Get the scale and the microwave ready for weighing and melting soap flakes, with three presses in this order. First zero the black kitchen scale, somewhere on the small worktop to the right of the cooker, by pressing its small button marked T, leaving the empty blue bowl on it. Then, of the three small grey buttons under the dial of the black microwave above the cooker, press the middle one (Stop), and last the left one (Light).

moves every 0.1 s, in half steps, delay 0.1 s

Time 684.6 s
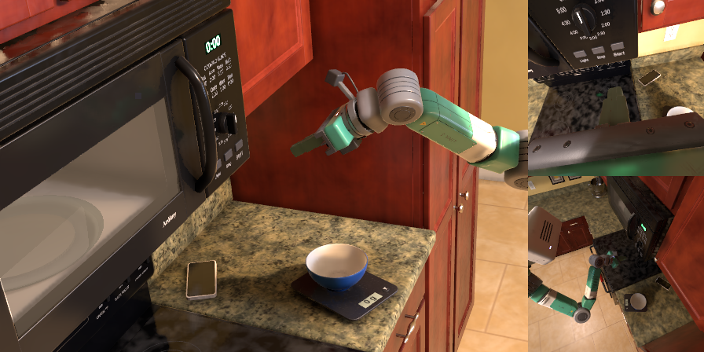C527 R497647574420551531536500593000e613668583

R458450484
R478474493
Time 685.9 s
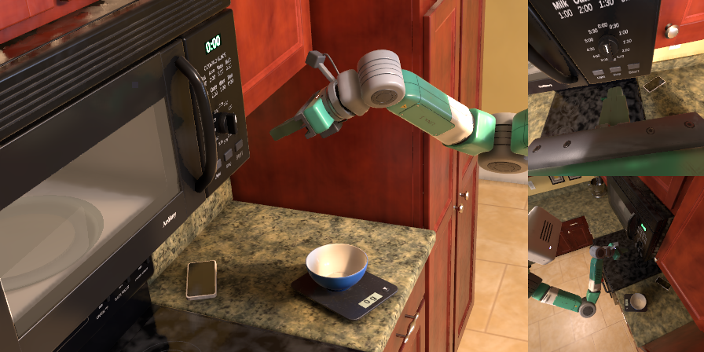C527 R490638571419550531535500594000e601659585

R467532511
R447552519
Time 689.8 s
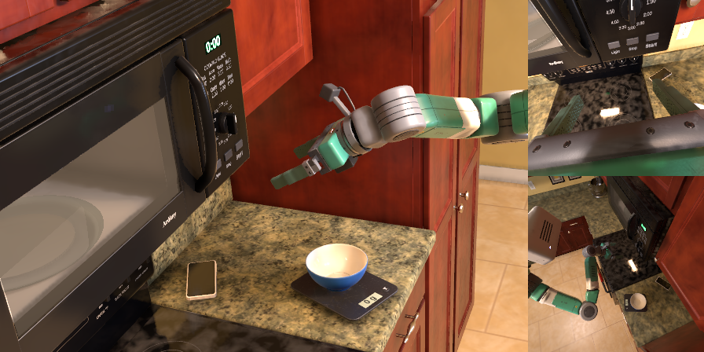C527 R495648555419550531535500594110e602649593

hold
hold
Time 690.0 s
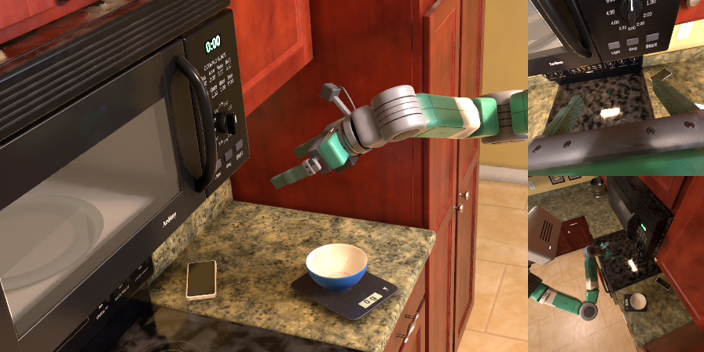C527 R495648555419550530535500594110e602649593

hold
hold
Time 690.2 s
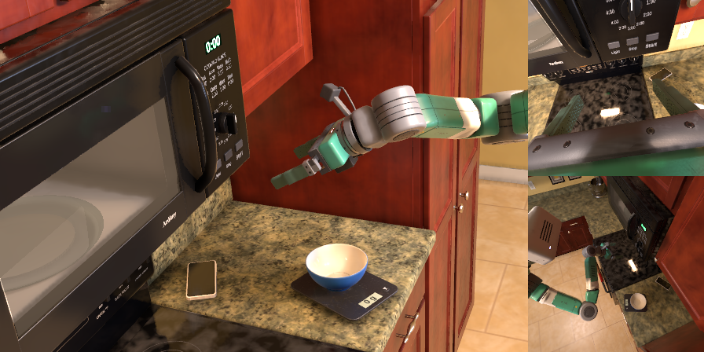C527 R495648555419550530535500594110e602649593

hold
hold
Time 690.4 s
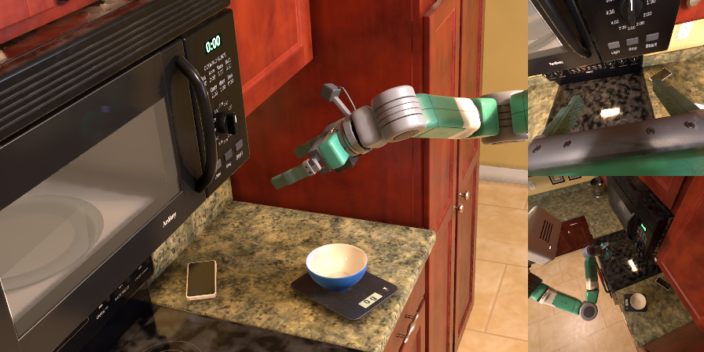C527 R495648555419550530535500594110e602649593

hold
hold
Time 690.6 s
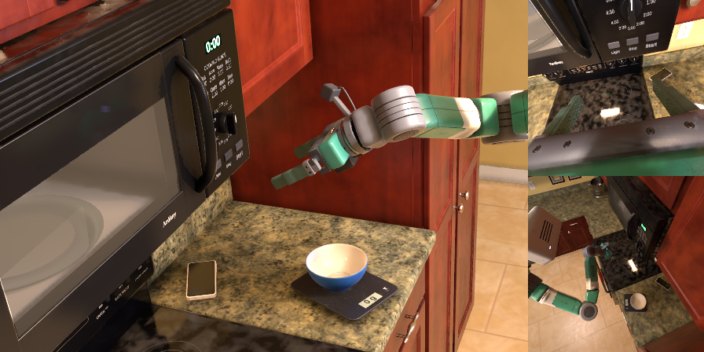C527 R495648555419550530535500594110e602649593

hold
hold
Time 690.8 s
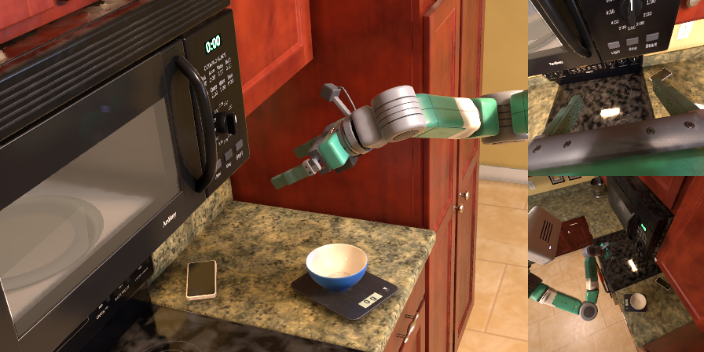C527 R495648555419550530535500594110e602649593

done
